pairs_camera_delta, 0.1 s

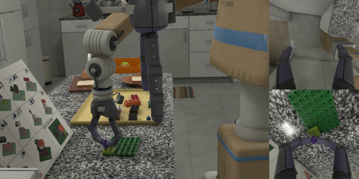R -84 166 1099, 4 97 26, 77 14 -62, 10, tips 0 -15 129, 0 12 130. L 24 8 541, 4 96 26, -6 -26 96, 126, tips 0 75 146, 0 -74 147. Base. Camera 473, -4 -96 -26

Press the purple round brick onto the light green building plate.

R: position x=+0 y=+2 z=+0 grip=-10 thumb thumb_x=+0 thumb_y=+6 thumb_z=-3 index index_x=+0 index_y=-10 index_z=-5 | L: rotation rx=-0.1 ry=+0.0 rz=+0.0 | base forward=+0 left=+0 turn_left=+0.0
